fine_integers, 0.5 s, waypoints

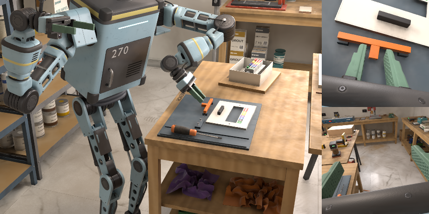R 372 -436 1333, 91 40 -7, 41 -90 15, 110. L 395 155 907, 66 30 -69, 42 -91 1, 29. Base. Camera 1457 -1217 1678, -62 65 -43, 73 69 -1
37222,-43574,133263,-20848,-6059,-20116,11000,39452,15515,90720,-26851,-5927,-11452,2932,0,0,0

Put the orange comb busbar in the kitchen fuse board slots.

37231,-43609,133307,-20879,-6044,-20086,11000,40161,15765,88078,-26819,-6033,-11453,2932,17,-7,-5
